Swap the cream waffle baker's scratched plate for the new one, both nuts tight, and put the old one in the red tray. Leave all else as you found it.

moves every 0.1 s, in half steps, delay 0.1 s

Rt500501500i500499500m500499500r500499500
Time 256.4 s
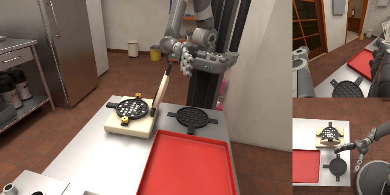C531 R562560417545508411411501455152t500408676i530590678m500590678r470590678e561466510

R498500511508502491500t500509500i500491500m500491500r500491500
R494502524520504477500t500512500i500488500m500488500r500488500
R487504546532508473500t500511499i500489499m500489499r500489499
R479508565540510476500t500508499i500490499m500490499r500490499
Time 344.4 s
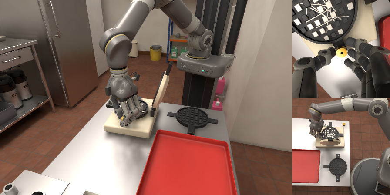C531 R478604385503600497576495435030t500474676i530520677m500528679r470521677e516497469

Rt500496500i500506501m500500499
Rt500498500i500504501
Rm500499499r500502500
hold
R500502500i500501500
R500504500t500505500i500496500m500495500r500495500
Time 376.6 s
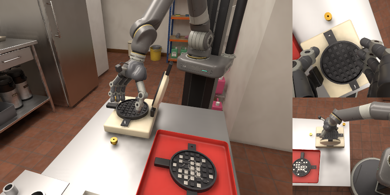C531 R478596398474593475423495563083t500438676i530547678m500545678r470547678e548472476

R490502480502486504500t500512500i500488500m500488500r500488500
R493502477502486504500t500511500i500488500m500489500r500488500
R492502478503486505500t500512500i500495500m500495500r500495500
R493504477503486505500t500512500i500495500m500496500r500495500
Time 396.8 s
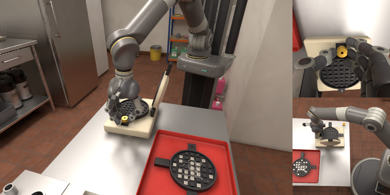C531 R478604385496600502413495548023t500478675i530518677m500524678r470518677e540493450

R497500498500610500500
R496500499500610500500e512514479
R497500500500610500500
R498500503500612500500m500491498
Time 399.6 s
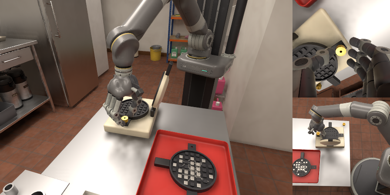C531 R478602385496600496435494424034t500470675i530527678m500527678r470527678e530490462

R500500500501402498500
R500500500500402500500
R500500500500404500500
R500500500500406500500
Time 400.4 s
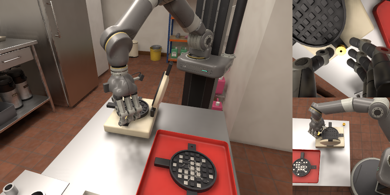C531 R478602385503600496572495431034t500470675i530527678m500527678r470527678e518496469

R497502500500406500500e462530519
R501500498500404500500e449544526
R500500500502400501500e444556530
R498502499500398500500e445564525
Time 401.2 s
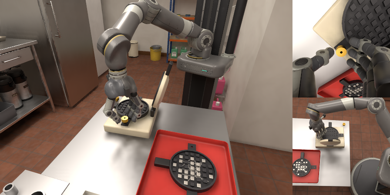C531 R477604385504600503578495562030t500472675i530525678m500525678r470525678e500516477

Rt500504500i500496500m500499499r500496500
Rt500504500m500500499r500498500
Rt500501500i500499500m500497499
Rt500503499i500499499m500495499r500499499
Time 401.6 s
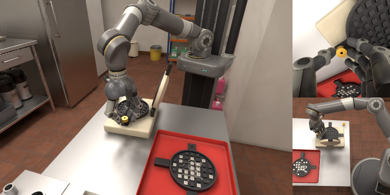C531 R477604385504600503576495564024t500476675i530520677m500523679r470519678e500516477

Rm500494499
Rt500504499i500498500m500493499r500497500
Ri500499500r500498500
Rt500504499
Rt500505499i500499500r500498500
Rm500493498
R500500500500508500500i500498500
R500500500500544500500t500506498m500492498r500499499
R497500500500578500500e511480499
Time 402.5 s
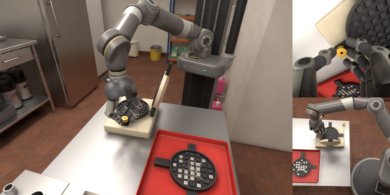C531 R477604385504600502585495552023t500477676i530518677m500523679r470516677e500516477

R499502502500594500500i500499500e533452488
R499502502500600500500m500491498e549434477
R500500503500600500500e558434472
R500500503500598500500e558444472
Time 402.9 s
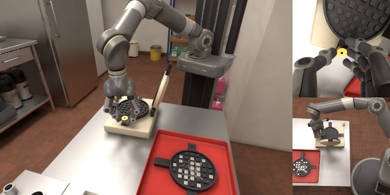C531 R477604385505600499599495489023t500477675i530517677m500524679r470516677e510503472

R499500502500598500500
R500500503500598500500
R500500503500596500500
R502500501500596500500
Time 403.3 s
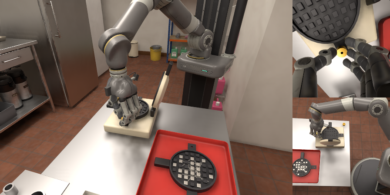C531 R477604386503600495557494418023t500477675i530517677m500524679r470516677e517497470

R502500501500596500500t500504499
R502500501500598500500m500492497
R503500500500598500500
R503502500500596500500t500503499i500501500
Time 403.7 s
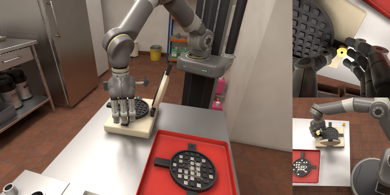C531 R478604386500600494494494400022t500478675i530517677m500524679r470516677e523492467

R503502500500596500500m500492498
R503500500500598500500
R503500500500600500500m500491498
R501500498500600500500t500505499i500499500m500490497r500499500
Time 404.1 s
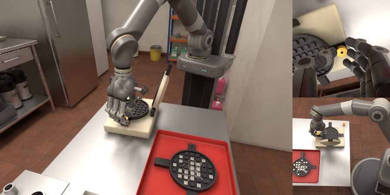C531 R478604385496600496428494431023t500477675i530518677m500524679r470516677e530490462

R501500498500602500500
R501500498500602500500e519504476
R500500497500602500500
R500500497500604500500t500504499m500491498r500501501
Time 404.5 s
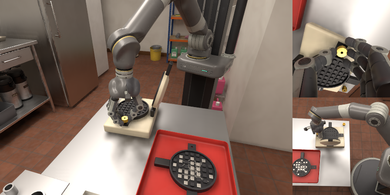C531 R478604385495600500400495503023t500477676i530517677m500523679r470515677e534491456

R500500497500608500500t500502499i500501500m500493498r500502501
R498500496500610500500
R498500499500610500500t500501500i500502500
R498500499500612500500r500501500
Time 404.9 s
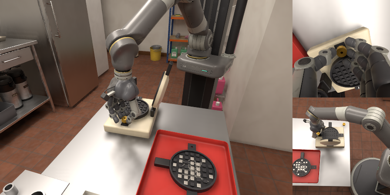C531 R478604385497600504444495583023t500476676i530518677m500523679r470517678e539494450

R498500499500612500500t500503499
R498500499500610500500t500504499
R497500500500584500500t500502499m500496499e507508488
R497500500500540500500t500499500m500499500
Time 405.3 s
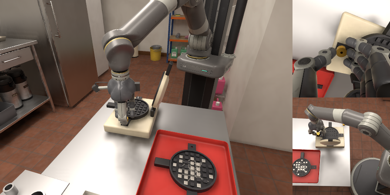C531 R478604385501600505520495598023t500476676i530519677m500523679r470517678e542497445

Rt500498500i500501500m500501500r500501500
R500500500t500497500i500503500m500503500r500503500
Rt500496500i500505500m500504500r500504500
Rt500495500i500506500m500505499r500508500
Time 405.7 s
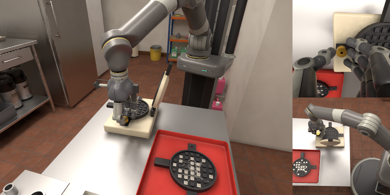C531 R478604385501600504524495597028t500474676i530520677m500525679r470519678e542497445

Rt500497500i500505500m500502499r500507500
Ri500504501
Rr500503501
Rm500499500
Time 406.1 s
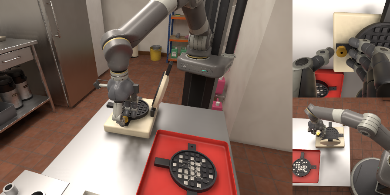C531 R478604385501600504524495597034t500471676i530526678m500528678r470526678e542497445

R500496500500476500500
R500490503500434500500
R500490503499406502500
R502494501499396502500
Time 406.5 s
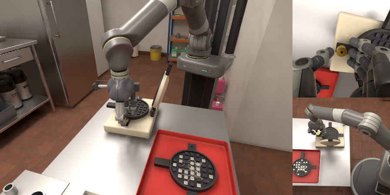C531 R478603385500600504490495599033t500471676i530527678m500527678r470527678e541494448

R502500501502396501500
R500500500502396501500
R500500503500396500500
R500498500500398500500e475490531
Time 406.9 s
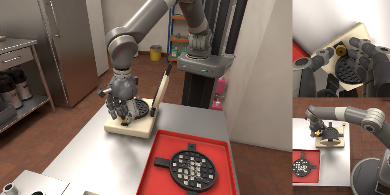C531 R478602385495600503421495561033t500471676i530527678m500527678r470527678e538492453

R500498500500398500500
R499500502501396498500
R500500500500396500500
R500502500500398500500
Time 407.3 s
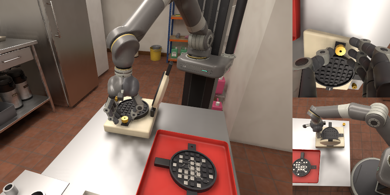C531 R478602385495600498403494475033t500471676i530527678m500527678r470527678e532490459

R500500503500398500500
R499500502500400500500
R500500500500402500500
R500500500500402500500
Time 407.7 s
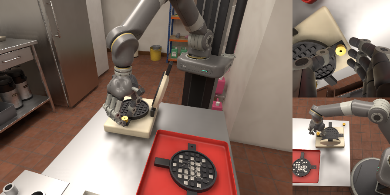C531 R478602385496600495441494419033t500471676i530527678m500527678r470527678e527491464

R499500502500402500500
R499500502500402500500
R500500500500402500500
R498500499502404501500e469520514
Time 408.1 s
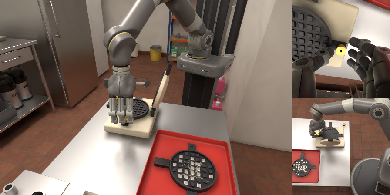C531 R478602385501600494523494403033t500471676i530527678m500527678r470527678e521493468

R500500500502406501500
R500500500501406498500e470524512
R500500500500406500500
R498500499500408500500
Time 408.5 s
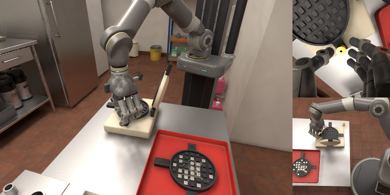C531 R478602385504600496577495436033t500471676i530527678m500527678r470527678e515498471

R501500498500406500500e475526506
R500502500502402501500e458542518
R499502502500400500500e447554525
R498504499500400500500e449562523
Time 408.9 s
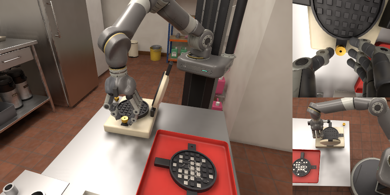C531 R478602385505600500600495506033t500471676i530527678m500527678r470527678e506507475

R500508497500404500500e455566515
R500510497500424500500t500505500i500495500m500494500r500494500e472548506
R498506499500462500500e490520500
Rt500505500i500495500m500494500r500494500
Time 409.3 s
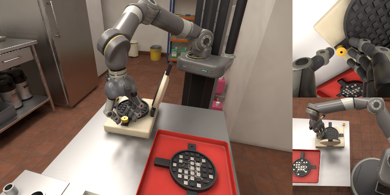C531 R477604385504600503577495564029t500472676i530525678m500525679r470525679e500516477

Rt500501499i500500499m500498499r500499499
Rt500502499i500499499m500497498r500499499
Rt500505498i500498499m500496498r500498499
Rt500506498m500495498
Rt500506498i500497499m500494498r500497499
hold
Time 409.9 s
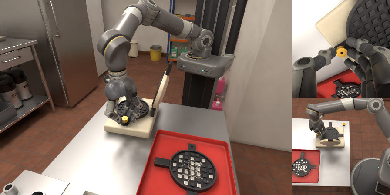C531 R477604385504600503576495565024t500477675i530520677m500524678r470519677e500516477

hold
R500500500500540500500i500499500
R499500502500580500500
R499500502500594500500e522462494
R499500502500600500500e545436482
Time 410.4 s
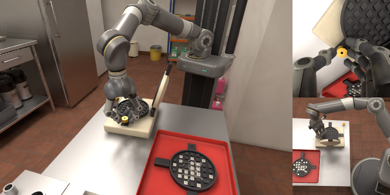C531 R477604385505600501595495530024t500477675i530519677m500524678r470518677e502512476

R500498503500602500500t500504499m500493498e557430473
R500498503500602500500e563434468
R500498503500602500500e562444467
R500498503500598500500m500493499
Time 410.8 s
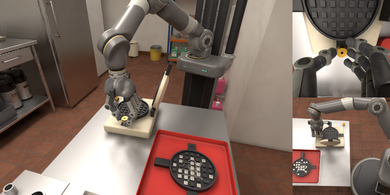C531 R477604385504600498588495454023t500477675i530519677m500524678r470518677e515499470

R500498503500596500500
R502498501500596500500r500499500
R503498502499598502500t500504499
R502498501499598502500
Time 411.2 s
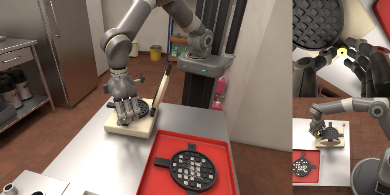C531 R478604385502600495532495405023t500477675i530519677m500524679r470518677e521494468

R502500501500596500500t500505499i500499500
R503500500500596497500m500492498r500499500
R504500498498598499500
R504500498500598500500
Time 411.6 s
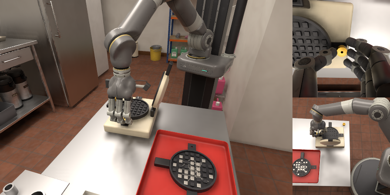C531 R478604386498600495450494414022t500478675i530518677m500523679r470517677e527491464

R504502498500598500500
R502502497500602500500
R502500497500602500500
R501500496500600500500
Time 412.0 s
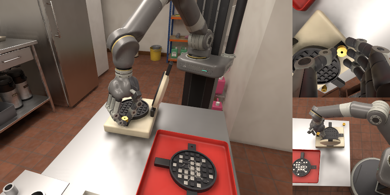C531 R478604385495600498407495464022t500478675i530518677m500524679r470517677e534490458

R500500497500602500500
R500500497500604500500
R498500496500606500500
R498500496500610500500
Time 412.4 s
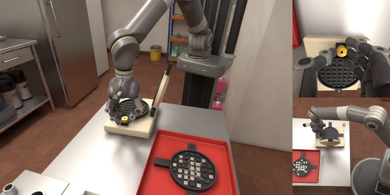C531 R478604385495600502410495542022t500478675i530518677m500523679r470517677e539492451

R497500498500612500500
R496500499500612500500e512516479
R497500500500586500500t500503499m500496499
R497500500500538500500t500501500m500500501
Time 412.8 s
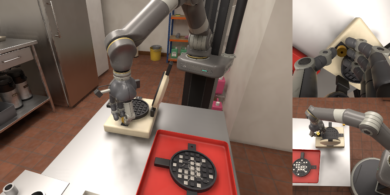C531 R478604385499600504471495596022t500478675i530518677m500524679r470517677e542495446

R497500500500508500500t500498500i500502500m500502500r500502500
Rt500497500i500503500m500503500r500503500
Rt500496500i500505500m500504499r500505500
Rt500495500i500506500r500507500
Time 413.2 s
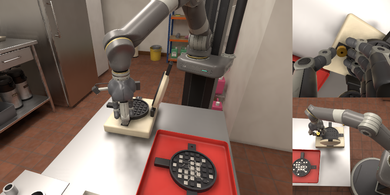C531 R478604385499600504480496598027t500475675i530520677m500526679r470519677e542496446

Ri500506501m500501499r500507501
hold
R502496501500476500500i500503501r500503501
R500490503500432500500
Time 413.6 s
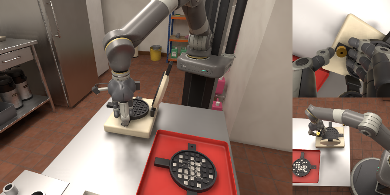C531 R478604385499600504473495596033t500471676i530526677m500528678r470526678e542495447

R499490504500402500500
R499494502500394500500
R500498500500394500500r500501500
R500500500499394502500
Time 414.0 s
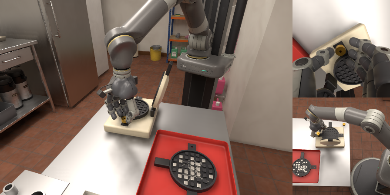C531 R478602385496600503418495557033t500471676i530527678m500528678r470527678e539492452

R502498501499394502500
R502498501500394500500
R500500500500394500500
R499502502500396500500
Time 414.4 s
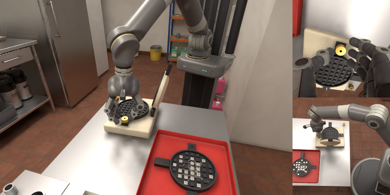C531 R478602385495600498405494468033t500471676i530527678m500528678r470527678e534490458

R499500502500400500500e468502528
R500498500500400500500
R500500500500400500500
R500500500500402500500
